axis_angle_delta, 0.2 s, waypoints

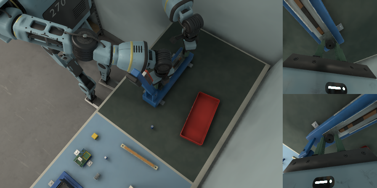R 583 -24 86, 0 -6 -100, 43 90 -5, 31. L 602 213 83, 1 0 -100, -62 79 -1, 32. Base. Camera 778 -431 1055, -23 30 -92, 84 53 -4

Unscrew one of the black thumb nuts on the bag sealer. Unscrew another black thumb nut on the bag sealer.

right position: 0.0 -0.1 0.0; rotation: 0.00 0.06 1.00 17.9; gripper: 0.0
left position: 0.0 0.0 0.0; rotation: 0.00 0.00 1.00 18.2; gripper: 0.0
base: 0.0 0.0 0.0
